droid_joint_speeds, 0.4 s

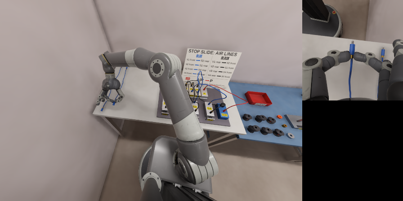R joints -32 52 38 71 -35 103 -67, 322 513 937, -52 -9 -85, -15 99 -1, 5, tips 0 -16 159, 30 102 174, 0 12 160, -30 96 176. Torso joints 689. Base. Head 13 57. Camera 8 172 1545, 53 12 -84, 22 -98 0

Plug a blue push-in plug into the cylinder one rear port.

[0.27, -0.43, -0.05, 0.30, -0.05, 0.24, -0.05, 1.00, 0.000, 0.003, -0.002, 0.000, 0.001, -0.002, 0.000, -0.007, -0.005, 0.000, 0.011, -0.008, 0.000, 0.000, 0.000, 0.000, 0.00, 0.00]
